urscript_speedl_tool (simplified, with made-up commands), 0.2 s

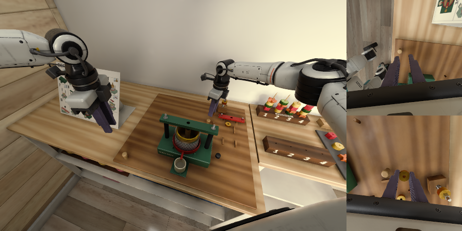R 218 491 517, 0 100 1, 60 0 80, 27. L -227 346 295, 0 100 0, 5 0 100, 25. Base. Head -14 45. Camera 552, 0 71 71, 100 0 0

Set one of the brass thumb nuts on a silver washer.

right: speedl(in_tool([0.047, -0.138, -0.163, 0.00, 0.00, 0.00]), a=5)
right: rq_move(222)
left: speedl(in_tool([0.000, 0.000, 0.000, 0.00, 0.00, 0.00]), a=5)
left: rq_move(204)
set_base([0.000, 0.000, 0.00])
set_head([0.00, 0.00])
